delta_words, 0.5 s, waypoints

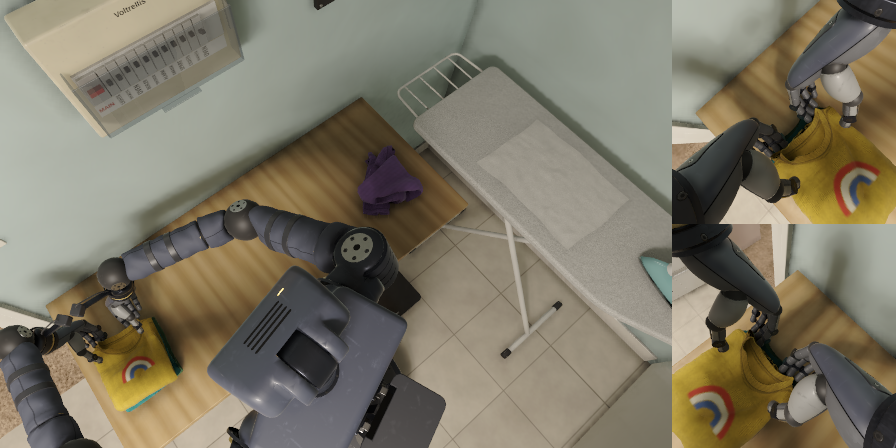R -522 1183 205, 30 78 -55, -75 55 38, 45, tips 15 17 125, 21 77 126, 4 77 125, -12 77 122, -27 79 109. L -596 1184 144, 47 78 -41, 21 -55 -81, 45, tips 15 -17 124, 21 -77 125, 4 -77 125, -13 -78 122, -28 -79 109. Base. Camera 1266, 0 92 38, 100 0 0

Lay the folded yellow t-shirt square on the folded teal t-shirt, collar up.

R left 13 up 13 away 17 tipaway 8 tipleft 6t500500500i500500500m500500500r500500500l500499501 L left 14 up 14 away 17 tipaway 8 tipleft 6 close 1t500500500i500500500m500500500r500499500l500500500 B500500500
